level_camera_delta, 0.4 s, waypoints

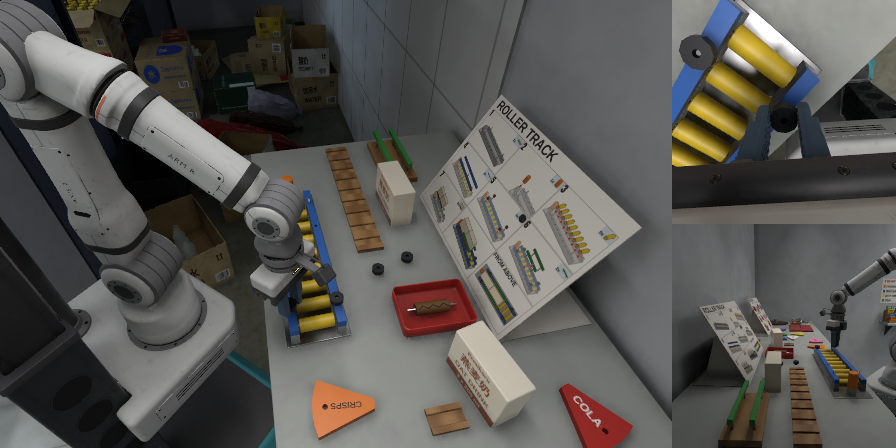R -88 611 434, 1 100 0, -55 0 -84, 23. Base. Camera 683, -1 69 72, 100 1 0

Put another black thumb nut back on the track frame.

R501503500500500500491 B500500500
